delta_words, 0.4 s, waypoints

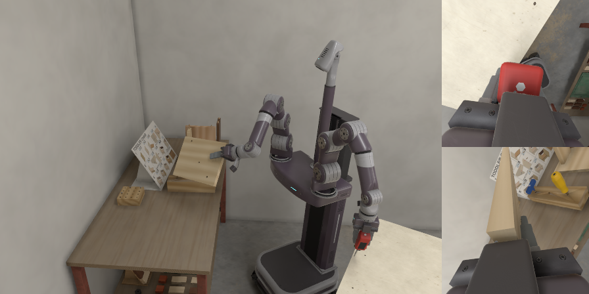R -34 832 1528, -80 41 43, 60 61 52, 22. L 601 1034 1150, 0 100 0, -97 0 25, 46. Base. Camera 1908, 0 45 89, 100 0 0

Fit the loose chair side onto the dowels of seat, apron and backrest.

R left 10 up 7 away 60 tipnear 11 cw 14 tipleft 19 close 22 L up 1 tipaway 0 close 10
